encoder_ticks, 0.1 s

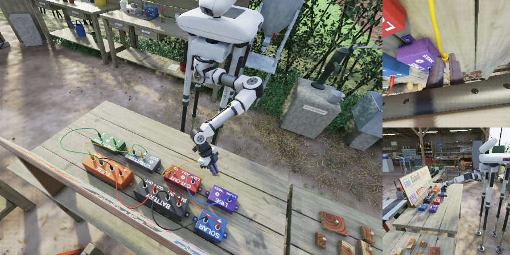R joints -69 106 113 109 -66 -81 53, 706 294 81, 10 58 -81, -99 13 -3, 12. Torso joints 669. Base. Camera 1208 311 854, -67 -24 -71, -42 90 9
1259,3259,3336,3286,1294,1123,2647,12,669,0,0,2048

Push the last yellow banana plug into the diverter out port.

1248,3276,3253,3274,1143,1084,2593,0,668,0,0,2048
